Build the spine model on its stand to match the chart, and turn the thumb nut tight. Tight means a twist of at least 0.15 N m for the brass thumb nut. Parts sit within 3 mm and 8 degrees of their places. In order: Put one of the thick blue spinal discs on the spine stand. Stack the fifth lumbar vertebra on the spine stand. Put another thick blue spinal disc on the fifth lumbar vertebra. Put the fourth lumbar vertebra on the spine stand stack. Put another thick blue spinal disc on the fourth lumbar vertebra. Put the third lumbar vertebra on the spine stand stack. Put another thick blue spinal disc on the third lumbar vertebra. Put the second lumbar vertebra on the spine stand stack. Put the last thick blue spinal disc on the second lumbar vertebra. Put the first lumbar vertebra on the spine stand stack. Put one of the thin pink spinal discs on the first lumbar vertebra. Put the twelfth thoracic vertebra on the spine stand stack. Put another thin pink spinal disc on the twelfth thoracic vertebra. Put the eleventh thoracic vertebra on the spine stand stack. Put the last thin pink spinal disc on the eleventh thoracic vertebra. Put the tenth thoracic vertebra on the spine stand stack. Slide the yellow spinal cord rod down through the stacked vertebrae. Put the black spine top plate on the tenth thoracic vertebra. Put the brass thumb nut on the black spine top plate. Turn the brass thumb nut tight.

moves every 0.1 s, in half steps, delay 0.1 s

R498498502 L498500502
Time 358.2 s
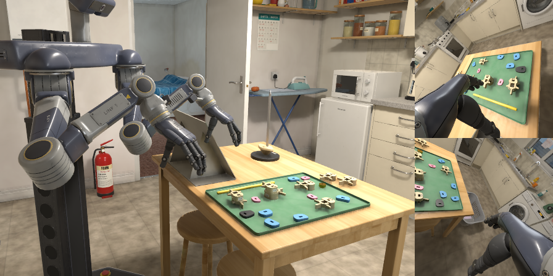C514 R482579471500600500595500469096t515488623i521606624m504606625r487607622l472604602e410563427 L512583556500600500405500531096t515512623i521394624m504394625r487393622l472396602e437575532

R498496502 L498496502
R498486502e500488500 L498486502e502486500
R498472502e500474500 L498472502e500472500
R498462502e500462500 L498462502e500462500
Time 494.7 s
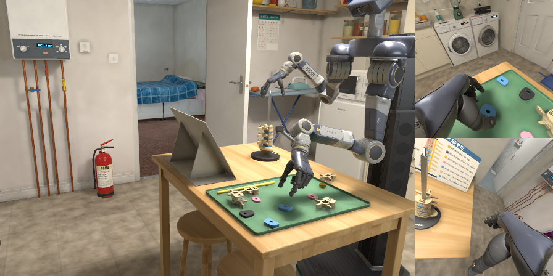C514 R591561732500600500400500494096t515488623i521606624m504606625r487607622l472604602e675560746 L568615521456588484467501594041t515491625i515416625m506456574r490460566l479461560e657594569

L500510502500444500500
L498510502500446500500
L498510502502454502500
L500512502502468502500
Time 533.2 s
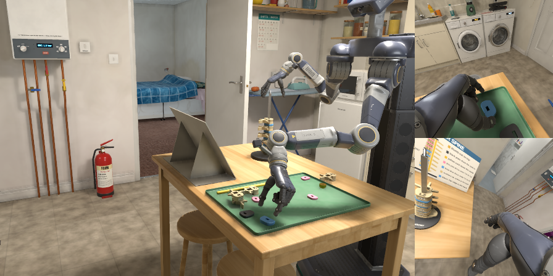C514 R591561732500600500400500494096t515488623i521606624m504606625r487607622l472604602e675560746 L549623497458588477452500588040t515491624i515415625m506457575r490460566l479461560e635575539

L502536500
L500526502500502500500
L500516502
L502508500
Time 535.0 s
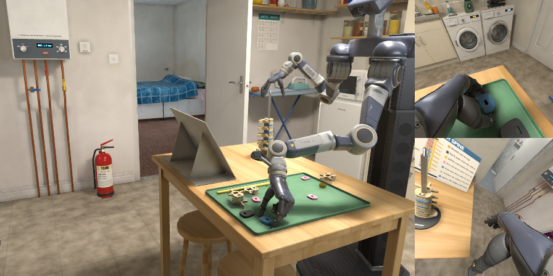C514 R591561732500600500400500494096t515488623i521606624m504606625r487607622l472604602e675560746 L549631497458588478453500588033t515486624i515420625m506457575r490460566l479461560e634576541

Lt500496500i500505500
Lt500499500i500502500l500500499
Lt500494499i500506499m500500498r500500498l500500498
Lt500490498i501510498m500500497r500500497l501500497
Lt500488498i501511498m500500497
Lt500487498i501512498m500500497r500500497l501499497
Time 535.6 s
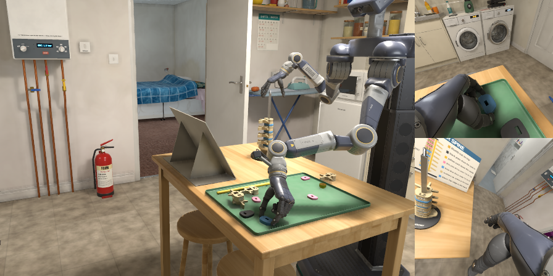C514 R591561732500600500400500494096t515488623i521606624m504606625r487607622l472604602e675560746 L549631497458588478453500588029t515484624i515425625m506456573r490460565l479461558e634576541

Lm500500497r500500497
L502494500m500500497l501500498
L502474502m500500497r500500497l500500498
L503452508500502502500
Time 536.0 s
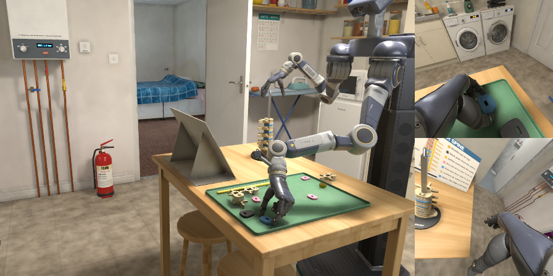C514 R591561732500600500400500494096t515488623i521606624m504606625r487607622l472604602e675560746 L549630497458588478453500589028t515484624i515425625m506456569r490460561l479460555e635576541

L503430526500512502500m500500497r500500497l500500498e520502486
L505416548500522500500e528506487
L507416570500534500500m500500497r500499498l500499498e533512494
L508422586500542500500e536516497
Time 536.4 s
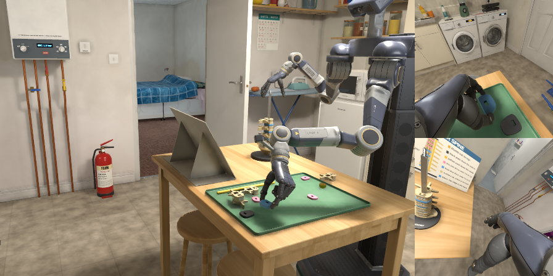C514 R591561732500600500400500494096t515488623i521606624m504606625r487607622l472604602e675560746 L549616503456588482461500592028t515484624i515425625m506456566r490460559l479460553e639577538

L507430594500548500500e533514500
L506436599500554500500m500499498r499499499l500499499e529512501
L506440601500556500500e524508500
L506444601500558500500e517502495
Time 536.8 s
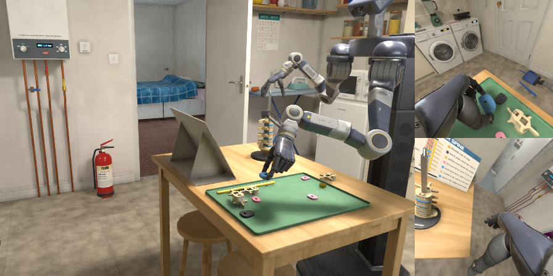C514 R591561732500600500400500494096t515488623i521606624m504606625r487607622l472604602e675560746 L550600524453588499497500600028t515484624i515425625m506456564r490459557l478459552e647580538

L506448599502558500500r500499499e511498492
L506454588502554500500e504496491
L504472554500534500500e501496494
Le501498496
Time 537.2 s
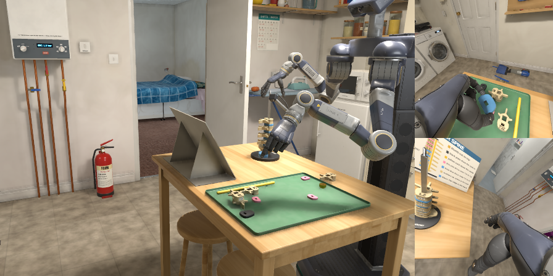C514 R591561732500600500400500494096t515488623i521606624m504606625r487607622l472604602e675560746 L551589546457588519539500592029t515484624i515425625m506455563r490458556l478458551e650580537

hold
L502500498502500502500
hold
L502498500
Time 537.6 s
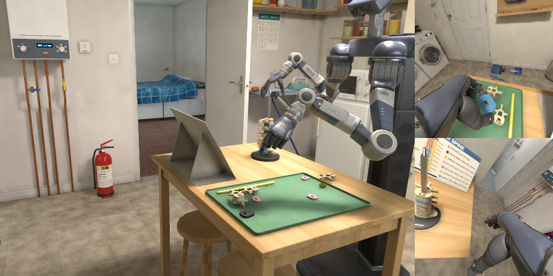C514 R591561732500600500400500494096t515488623i521606624m504606625r487607622l472604602e675560746 L551588549457588521544500590029t515484624i515425625m506455563r490458556l478458551e650580537

L501494506500504500500
L501480540500524500500
L503464575498546498500
L504458589498556498500e480478479
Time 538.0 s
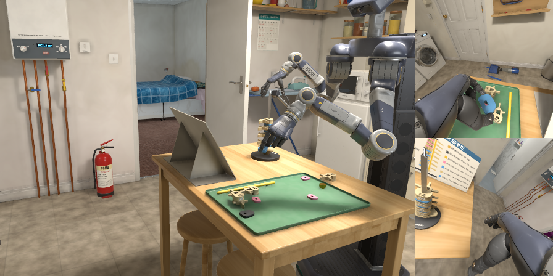C514 R591561732500600500400500494096t515488623i521606624m504606625r487607622l472604602e675560746 L551586553459588525551499586029t515484624i515425625m506455563r490458556l478458551e649579536

L504460591500558500500e476474478
L504460591502558500500e472472479
L504460591502558500500e465470484
L504462589500558500500e459468487
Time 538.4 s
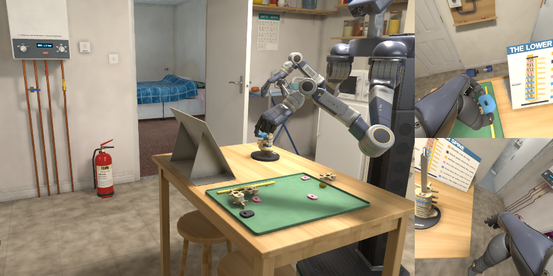C514 R591561732500600500400500494096t515488623i521606624m504606625r487607622l472604602e675560746 L552577574474589538583500556029t515484624i515425625m506455563r490458556l478458551e644574532

L504464589502558502500e454466492
L504462591502558500500
L505462593500558500500
L505462595502558502500
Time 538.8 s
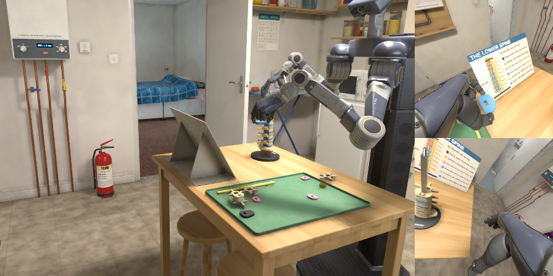C514 R591561732500600500400500494096t515488623i521606624m504606625r487607622l472604602e675560746 L554569594494589546599499515029t515484624i515425625m506455563r490458556l478458551e633566530

L505462597502558500500
L508462598502558500500e431454533
L508464600502558500500e432452541
L508464602500558502500
